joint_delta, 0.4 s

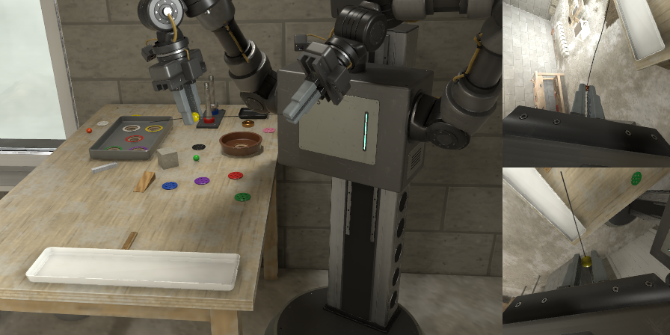R joints 148 7 -134 73 -69 74 -122, 522 -131 338, -9 20 -98, -100 -4 8, 19. L joints 152 25 -104 119 -63 2 87, 516 96 380, 77 -24 -59, -58 12 -81, 5. Torso joints 563. Base. Camera 1299 552 703, -74 -52 -43, -56 83 -3

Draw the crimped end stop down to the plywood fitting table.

R500500499499500501500481 L516597473370449734342495 B500500500
